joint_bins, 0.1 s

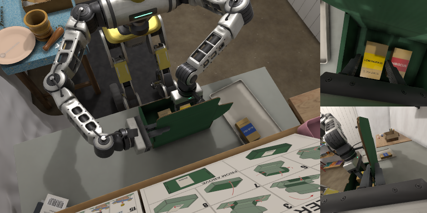R joints 87 36 -80 58 -21 72 -80, 573 -96 993, -1 98 -21, 100 1 0, 8. L joints 114 15 -115 91 -78 68 71, 493 35 854, 22 0 -98, 0 -100 0, 65. Torso joints 270. Base. Camera 859 -235 1821, -39 17 -90, 37 93 1

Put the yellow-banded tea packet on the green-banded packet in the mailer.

128 128 128 128 128 128 128 10 132 133 131 129 131 133 124 151 128 128 128 128
